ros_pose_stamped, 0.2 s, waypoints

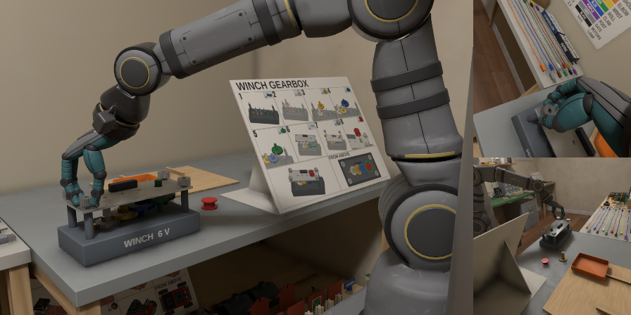R 445 267 101, -2 0 -100, 91 42 -2, 14, tips 13 27 104, 21 53 105, 5 54 105. Base. Camera -160 508 290, 73 -65 -20, -67 -75 -1
pose: {position: {x: 0.4445, y: 0.2672, z: 0.1008}, orientation: {x: -0.539, y: -0.842, z: 0.005, w: 0.008}}
gripper: {position: 0.0143}
thumb: {thumb_x: 0.0132, thumb_y: 0.0267, thumb_z: 0.1045}
index: {index_x: 0.0207, index_y: 0.0535, index_z: 0.1051}
middle: {middle_x: 0.0047, middle_y: 0.0537, middle_z: 0.1051}
base: {forward: 0.0000, left: 0.0000, turn_left: 0.000}

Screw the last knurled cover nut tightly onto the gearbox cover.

pose: {position: {x: 0.4460, y: 0.2675, z: 0.1017}, orientation: {x: -0.868, y: -0.496, z: 0.000, w: 0.002}}
gripper: {position: 0.0009}
thumb: {thumb_x: 0.0144, thumb_y: 0.0427, thumb_z: 0.0989}
index: {index_x: 0.0191, index_y: 0.0452, index_z: 0.1026}
middle: {middle_x: 0.0046, middle_y: 0.0443, middle_z: 0.1014}
base: {forward: 0.0003, left: -0.0003, turn_left: 0.001}
